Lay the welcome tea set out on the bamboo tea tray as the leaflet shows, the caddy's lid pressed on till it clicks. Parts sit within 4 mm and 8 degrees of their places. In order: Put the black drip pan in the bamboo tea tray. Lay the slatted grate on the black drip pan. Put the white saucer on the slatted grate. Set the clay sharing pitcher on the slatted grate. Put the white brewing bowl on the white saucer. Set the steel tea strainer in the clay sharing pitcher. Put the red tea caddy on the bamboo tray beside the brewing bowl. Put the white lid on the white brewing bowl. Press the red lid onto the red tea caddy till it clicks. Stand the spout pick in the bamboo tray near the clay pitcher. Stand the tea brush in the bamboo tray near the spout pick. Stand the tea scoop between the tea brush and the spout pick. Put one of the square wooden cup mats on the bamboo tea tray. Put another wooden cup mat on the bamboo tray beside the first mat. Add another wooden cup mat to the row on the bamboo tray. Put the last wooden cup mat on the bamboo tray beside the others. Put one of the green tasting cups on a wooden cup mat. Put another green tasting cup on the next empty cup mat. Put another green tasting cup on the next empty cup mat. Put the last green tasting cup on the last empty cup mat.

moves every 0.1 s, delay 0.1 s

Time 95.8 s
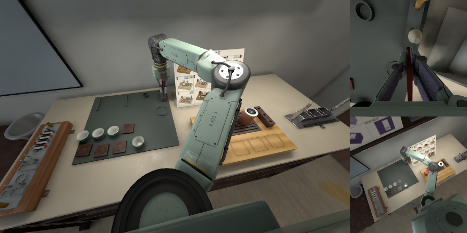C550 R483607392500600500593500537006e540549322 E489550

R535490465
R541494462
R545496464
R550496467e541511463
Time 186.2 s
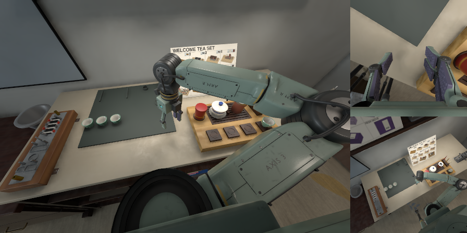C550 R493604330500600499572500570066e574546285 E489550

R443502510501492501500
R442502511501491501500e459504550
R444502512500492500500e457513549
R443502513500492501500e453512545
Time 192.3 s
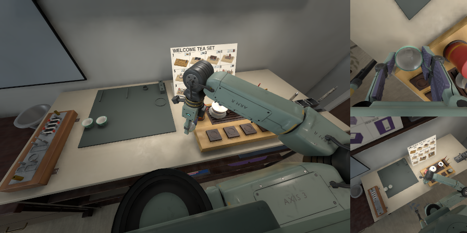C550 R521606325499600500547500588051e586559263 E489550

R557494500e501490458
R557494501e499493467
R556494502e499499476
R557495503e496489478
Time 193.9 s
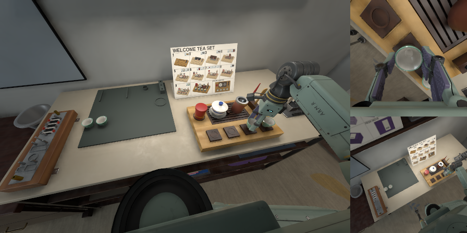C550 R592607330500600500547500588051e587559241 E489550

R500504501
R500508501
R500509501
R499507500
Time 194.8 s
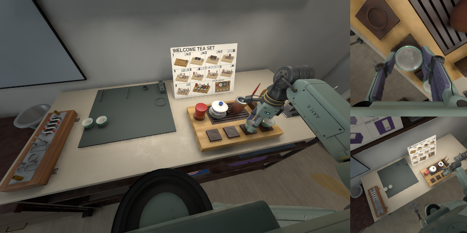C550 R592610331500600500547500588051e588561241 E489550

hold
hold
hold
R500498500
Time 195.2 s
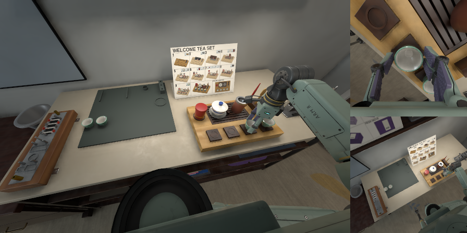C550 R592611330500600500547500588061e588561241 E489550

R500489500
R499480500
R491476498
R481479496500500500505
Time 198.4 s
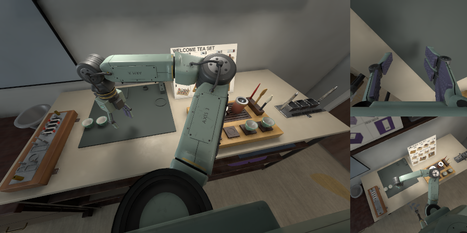C550 R437606334501600499547501588066e530547326 E489550

R446502517
R447502518
R451505517
R457507515
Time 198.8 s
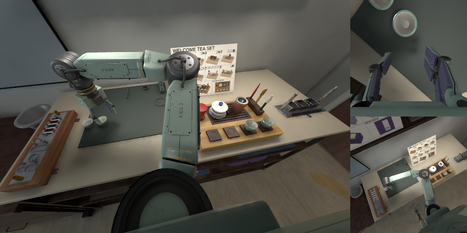C550 R415607340501600499547501588066e507548332 E489550

R470511512
R483513508
R494509504
R499503502
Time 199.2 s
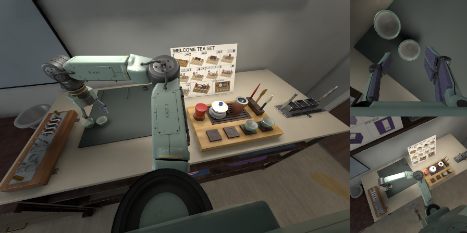C550 R404612343500600499547501588066e493551333 E489550

hold
hold
hold
R501506501
R501513501
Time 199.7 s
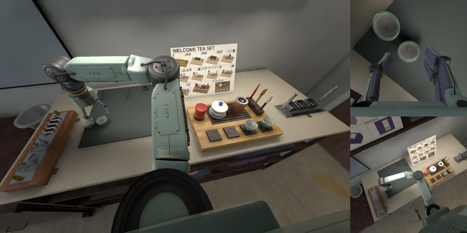C550 R403612344500600500547500588066e493551333 E489550

R501518500
R500518500
R500516500
R500512500
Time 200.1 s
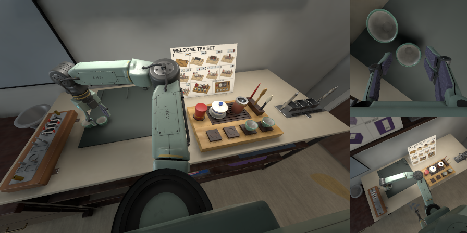C550 R404618344500600500547500588066e494554334 E489550

hold
R500502500
hold
R500500500500500500480
hold
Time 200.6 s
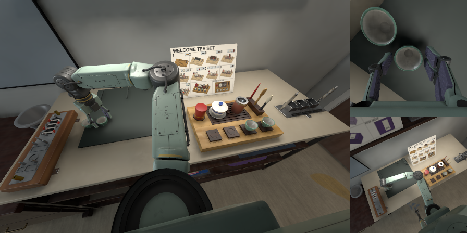C550 R404621344500600500547500588066e494556335 E489550

hold
hold
hold
hold
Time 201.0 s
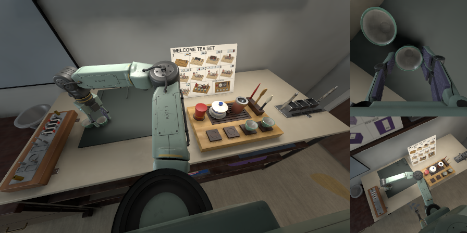C550 R404621344500600500547500588052e494556335 E489550

hold
R500500500500500500493
R500500500500500500504
hold
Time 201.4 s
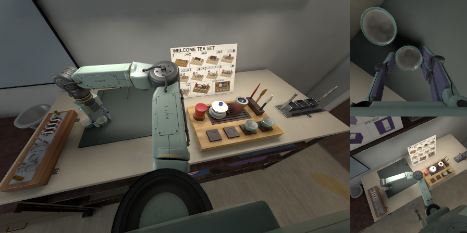C550 R404621344500600500547500588051e494555335 E489550

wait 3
R503493499
R508486497
R520485492
R532489487
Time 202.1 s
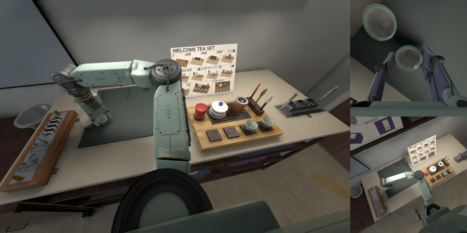C550 R406618343500600500547500588051e495554334 E489550

R544493484
R550494483
R554495483
R555495485e554498486
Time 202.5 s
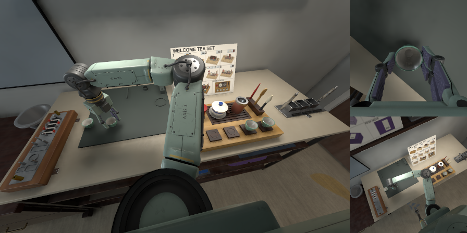C550 R424615337499600500547500588051e512550332 E489550

R554495487
R554496489
R556495490
R557495491
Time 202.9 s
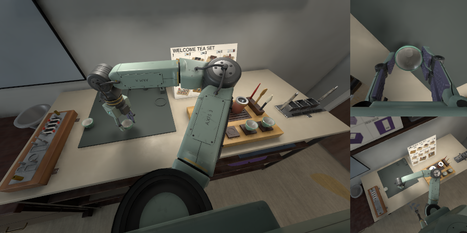C550 R446613332499600500547500588051e534549325 E489550

R556496493
R556496494
R555495495
R556495496
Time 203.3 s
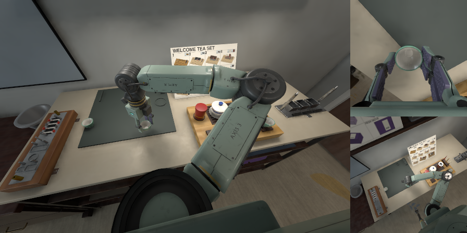C550 R469611329499600500547500588051e555550312 E489550

R556496497
R556496498
R557496498
R556495499
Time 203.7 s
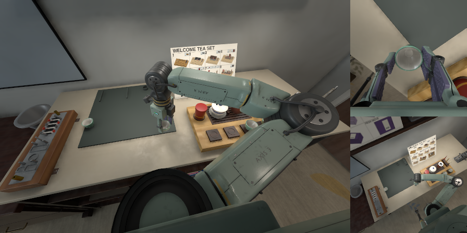C550 R492609328499600500547500588051e573554293 E489550

R556495499e524515453
R556495500
R556496499
R556496499e510495452
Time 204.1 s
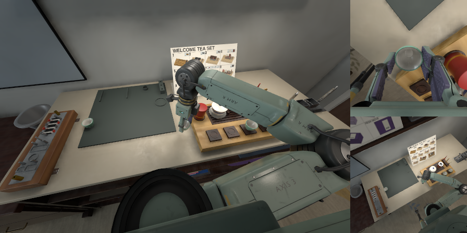C550 R515607328499600500547500588051e583560273 E489550

R556495500e506490455
R557495499e504493458
R556495498e501491461
R555496498e499491466
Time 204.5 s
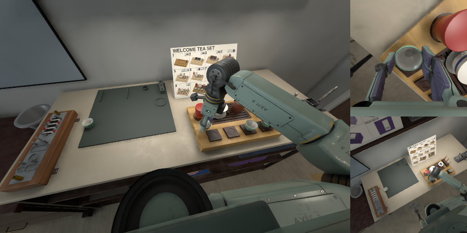C550 R538605327499600500547501588051e587559255 E489550

R556495498e499496472
R555496497
R548498496
R539502496e498497485
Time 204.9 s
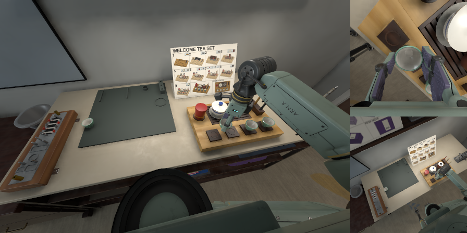C550 R560604326499600500547501588051e587558242 E489550

R525508498e497491489
R512511499e498494494
R503509500e499497497
Re500500499
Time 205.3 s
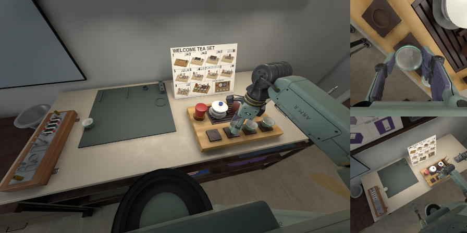C550 R570607326500600500547500588051e586556238 E489550

hold
hold
R500504500
R499508500
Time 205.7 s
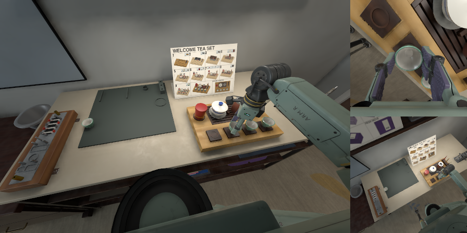C550 R570607326500600500547500588051e586556237 E489550

R499509500
R500507501
hold
R500502500
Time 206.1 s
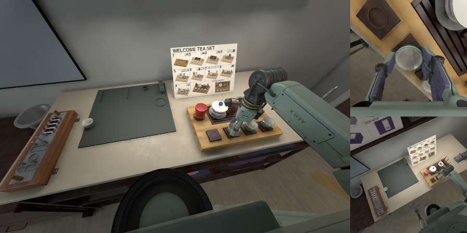C550 R569611326500600500547500588051e587558238 E489550

hold
hold
R500501500500500501510
hold
hold
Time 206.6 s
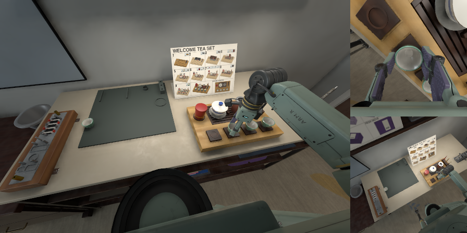C550 R569611326499600500547500588053e587558237 E489550

hold
hold
hold
R500494500
R500483500
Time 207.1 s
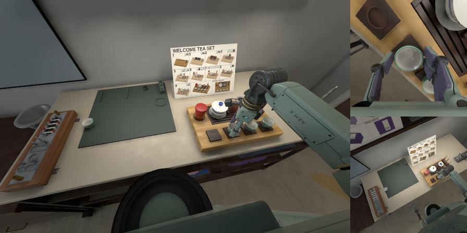C550 R569611326499600500547500588061e587558237 E489550

R495476499
R485477497
R471484495500500499505
R456492494
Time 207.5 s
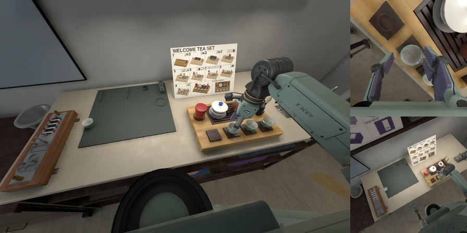C550 R566602325499600500547500588061e586554238 E489550

R446498494
R443501495499500501500
R441502496
R442502498
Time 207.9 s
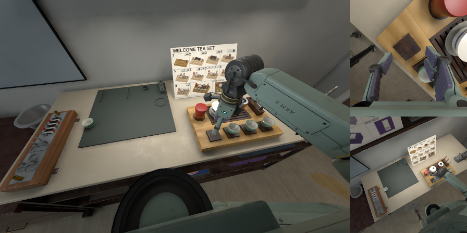C550 R544601323500600500547500588066e585550241 E489550

R441502499e494483531
R441502501e495492540
R440503502e495500550
R442503504e492501553
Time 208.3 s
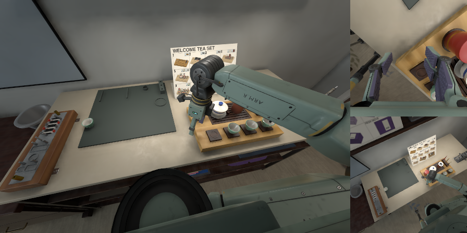C550 R520602322500600500547500588066e583544255 E489550

R441502505e487504560
R443502506e481501559
R442503507e476504562
R442503508e470504562
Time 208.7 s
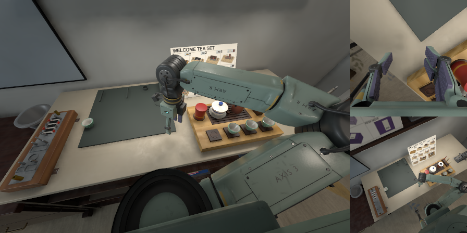C550 R496603324500600499547500588066e577545278 E489550

R441502508e464500558
R443502510e460501554
R443502510e456507553
R443503510e454504546
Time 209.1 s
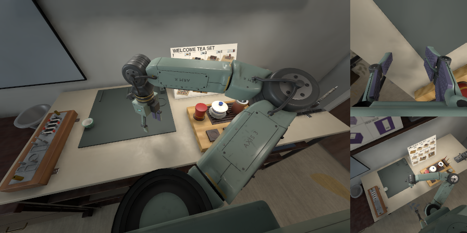C550 R473604327500600499547501588066e562545303 E489550

R442503511e449496539
R442502511e446495534
R442501511e446505533
R442502511501500501500e446515532
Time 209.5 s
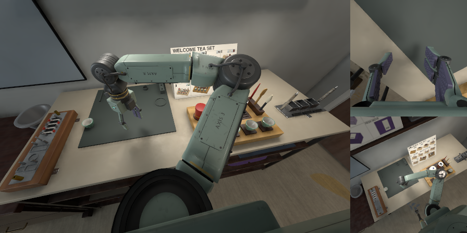C550 R449605331500600499547501588066e541545320 E489550

R442503512e443514527
R443503511
R442502511
R443501510
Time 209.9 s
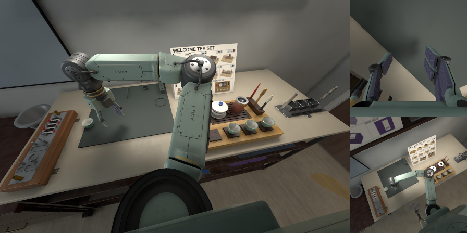C550 R425606335500600499547501588066e518549331 E489550

R443502510
R443502510
R443504509
R448506507
